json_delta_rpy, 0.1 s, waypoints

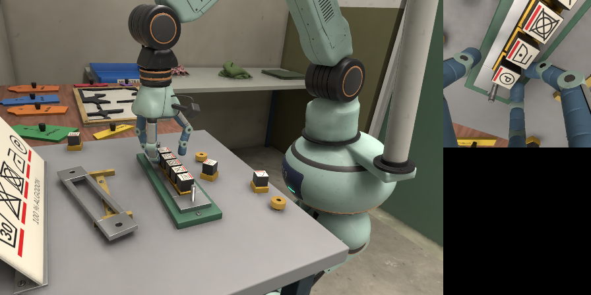R 443 176 45, -2 -2 -100, 95 30 -3, 42, tips 0 -53 147, 15 8 147, -14 9 146. Base. Camera 443 774 323, -20 -90 -39, -98 19 8

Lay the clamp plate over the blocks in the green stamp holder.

{"arm": {"position": {"x": 0.0, "y": 0.0, "z": 8.0}, "rotation": {"roll": 0.5, "pitch": -0.1, "yaw": 0.0}, "thumb": {"thumb_x": 0.0, "thumb_y": -1.0, "thumb_z": 0.0}, "index": {"index_x": 0.6, "index_y": 0.8, "index_z": 0.0}, "middle": {"middle_x": -0.2, "middle_y": 0.3, "middle_z": -0.1}}, "base": {"forward": 0.0, "left": 0.8, "turn_left": 0.0}}
